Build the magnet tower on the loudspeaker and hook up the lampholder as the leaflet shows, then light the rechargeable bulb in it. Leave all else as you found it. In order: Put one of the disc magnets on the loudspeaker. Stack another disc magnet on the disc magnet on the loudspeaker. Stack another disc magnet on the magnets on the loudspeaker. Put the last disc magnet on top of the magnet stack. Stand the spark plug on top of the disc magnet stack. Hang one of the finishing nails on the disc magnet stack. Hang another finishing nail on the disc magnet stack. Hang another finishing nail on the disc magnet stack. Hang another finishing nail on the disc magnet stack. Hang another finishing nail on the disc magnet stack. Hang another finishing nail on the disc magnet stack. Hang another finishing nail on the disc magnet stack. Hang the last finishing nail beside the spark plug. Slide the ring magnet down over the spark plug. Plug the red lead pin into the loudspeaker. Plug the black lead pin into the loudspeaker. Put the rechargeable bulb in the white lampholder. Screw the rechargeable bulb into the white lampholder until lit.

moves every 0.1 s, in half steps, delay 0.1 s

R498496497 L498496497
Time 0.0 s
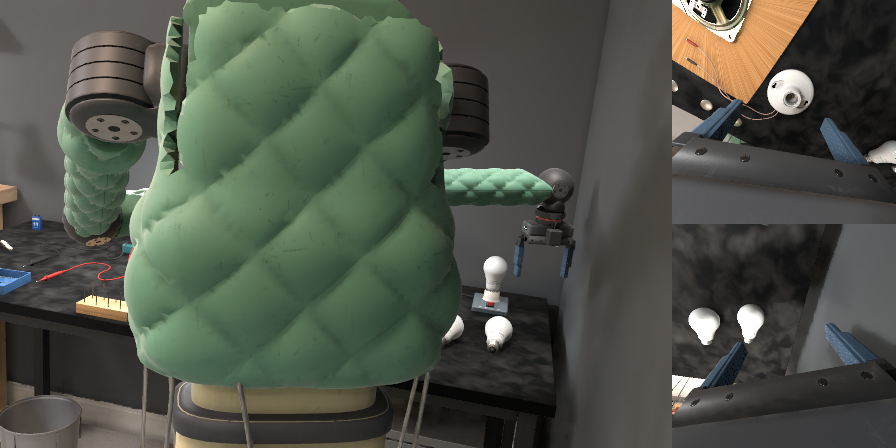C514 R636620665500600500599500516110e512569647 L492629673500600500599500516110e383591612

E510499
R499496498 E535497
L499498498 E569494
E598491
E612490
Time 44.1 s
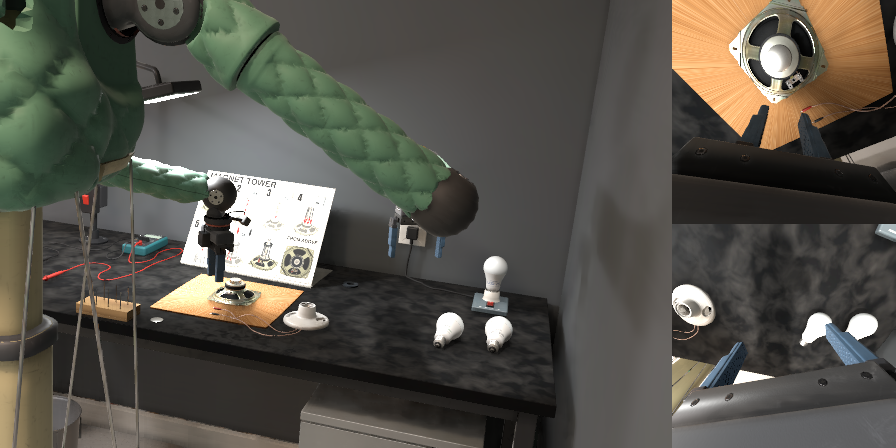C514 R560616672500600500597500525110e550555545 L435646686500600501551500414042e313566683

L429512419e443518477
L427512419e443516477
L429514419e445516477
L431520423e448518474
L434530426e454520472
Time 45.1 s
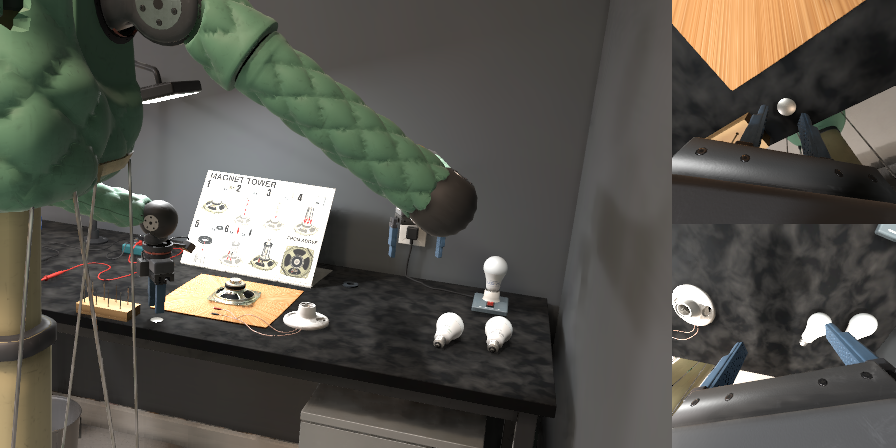C514 R560616672500600500597500525110e550555545 L408656654500600500551500414042e286574671

L497498497
hold
hold
hold
L501514497
L505528496
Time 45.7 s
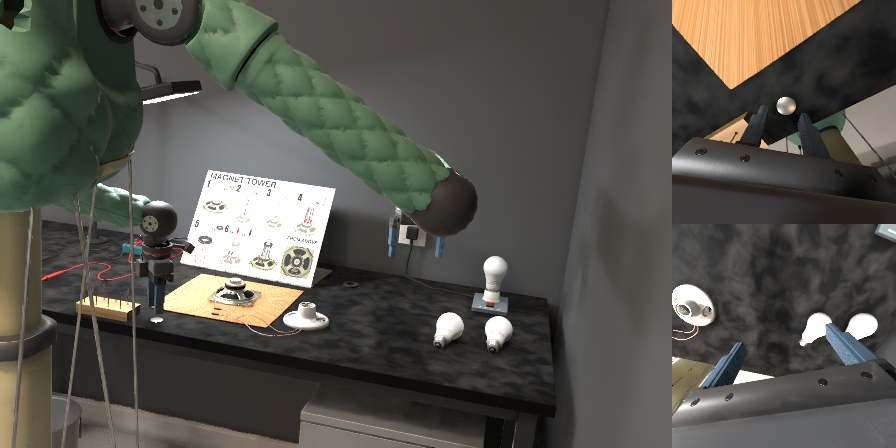C514 R560616672500600500597500525110e550555545 L408657654500600500551500414042e286574671

L502530495
L499522498
L497512499
L497502499
hold
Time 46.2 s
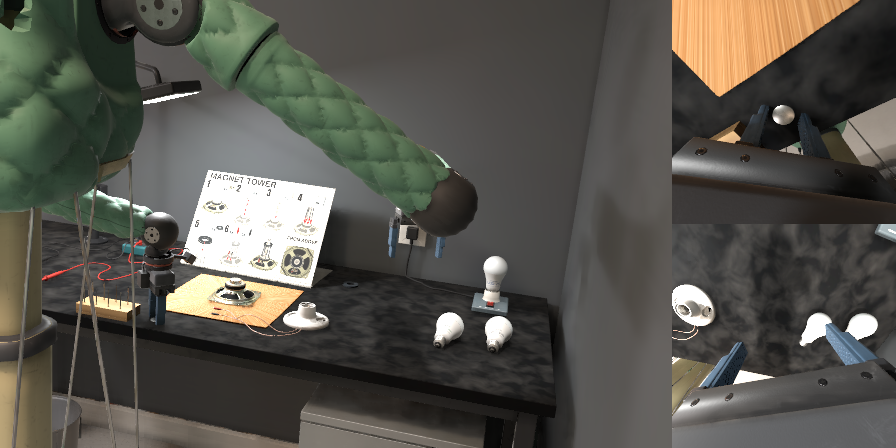C514 R560616672500600500597500525110e550555545 L409663654500600500551500414042e287576669

hold
L497498499500500500460
L497498499500500500460
L497498499500500500460
L497498499500500500471
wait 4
L499472498
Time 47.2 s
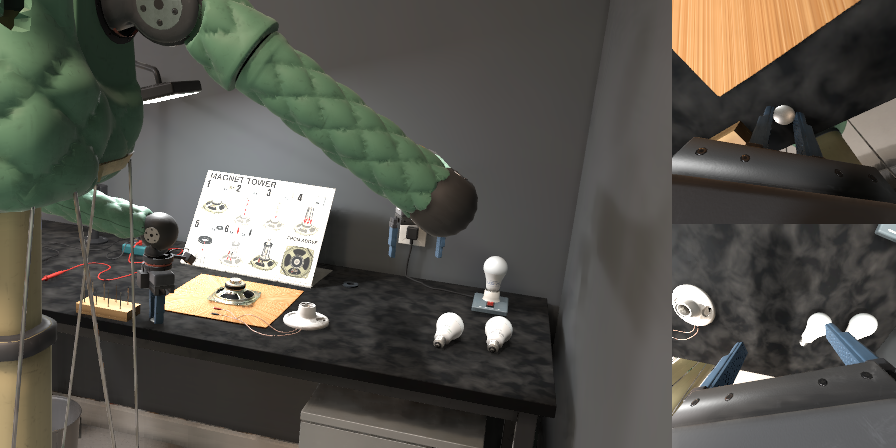C514 R560616672500600500597500525110e550555545 L408663654500600500551500414028e287576669

L500444500
L508420510e505472528
L519412523e516468535
L536430542e536472536
L551454561e552480533
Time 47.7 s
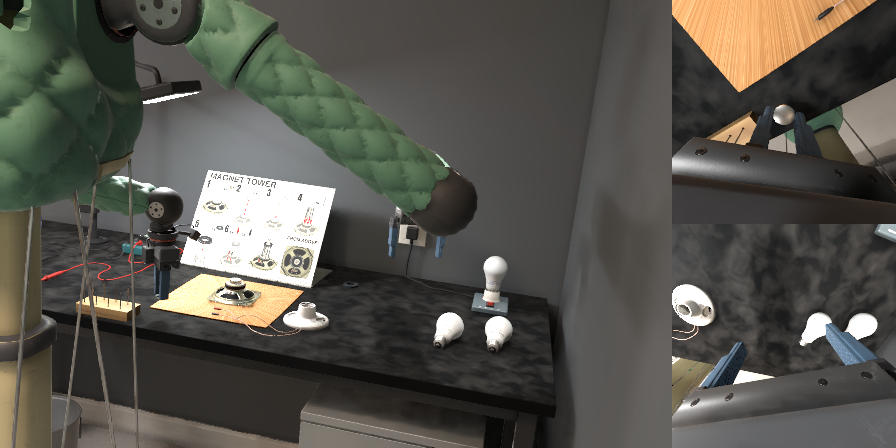C514 R560616672500600500597500525110e550555545 L411647657500600500551500414028e287571673

L562474574e564484531
L565486577e566486526
L562490576e567486523
L562488576e569484521
L562488574e572486519
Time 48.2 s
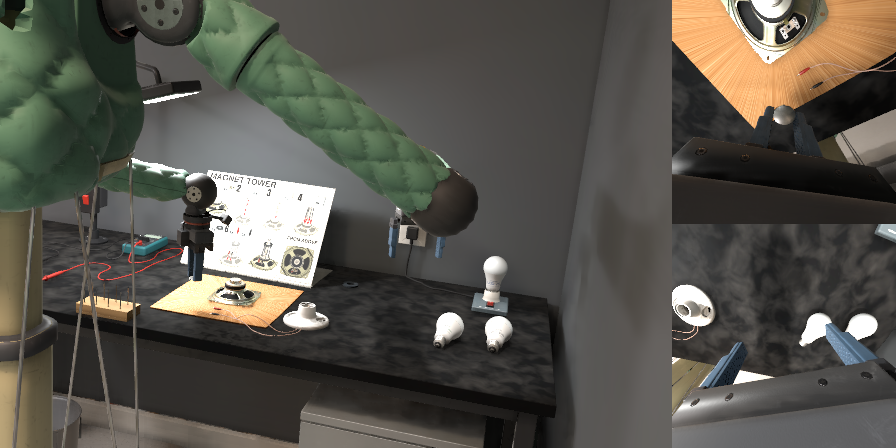C514 R560616672500600500597500525110e550555545 L428642677499600499551500414028e302567681

L566488579e576484518
L563494578e577486515
L559498571e575488510
L548502559e565492505
L533506539e551496499
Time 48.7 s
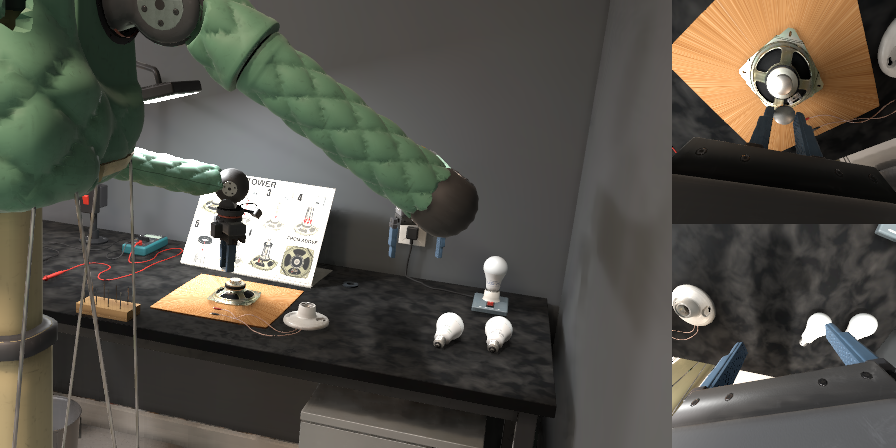C514 R560616672500600500597500525110e550555545 L445641697499600499551500414028e319563685

L515504520e534498499
L507500508
hold
hold
hold
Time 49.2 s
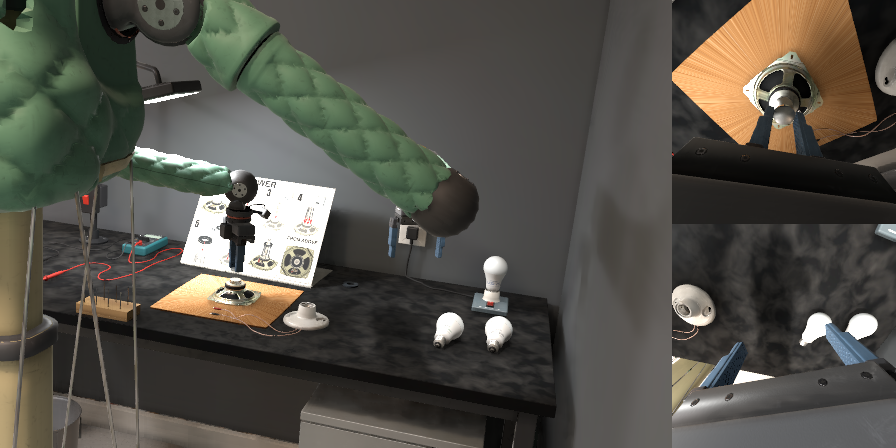C514 R560616672500600500597500525110e550555545 L448642701500600500551500414028e325562685

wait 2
L497512499
L497526499
L497530497
L497522499
L497510499
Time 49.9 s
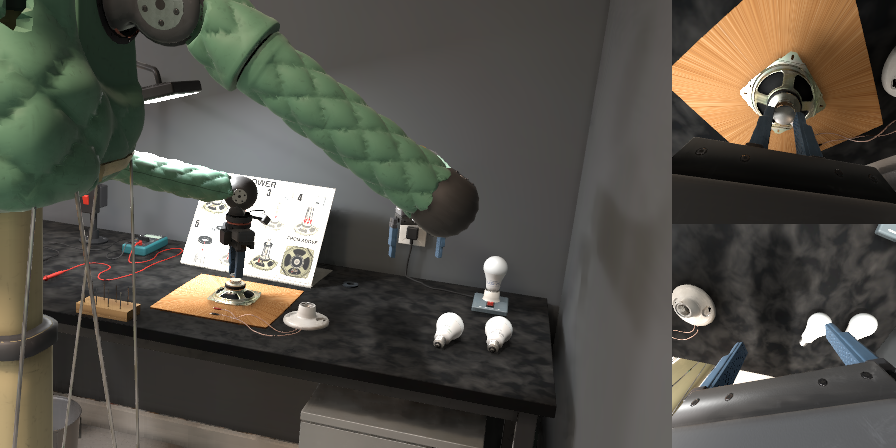C514 R560616672500600500597500525110e550555545 L448647701499600500551500414028e326564684

hold
hold
L499496498499498498514
hold
L497496499500500500500
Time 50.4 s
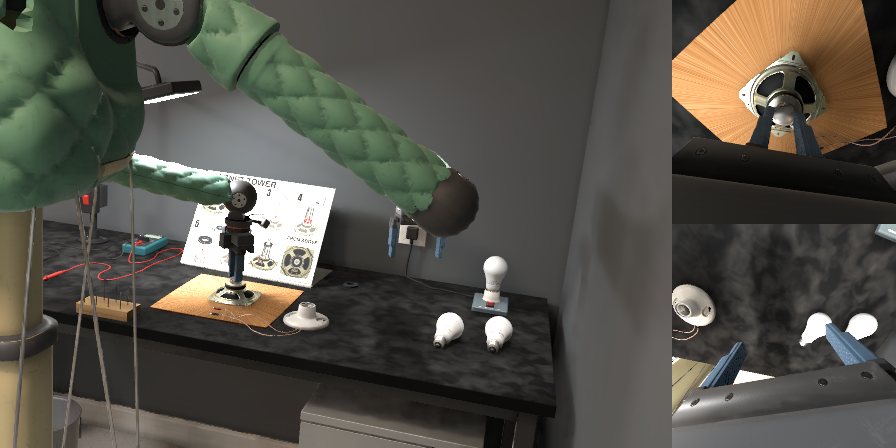C514 R560616672500600500597500525110e550555545 L448649701500600500551500414028e326565683

hold
hold
hold
L499504498
L499512498
hold
